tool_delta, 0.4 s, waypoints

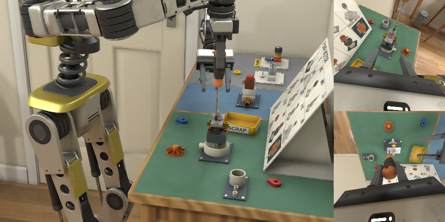R 141 466 1330, 2 100 1, -2 -1 100, 32. L 150 597 1469, -1 61 -79, -100 -1 0, 60. Base. Camera 753, 0 42 91, 100 -1 0

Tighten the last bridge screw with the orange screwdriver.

R500501505501501561490 L500500500 B500500500
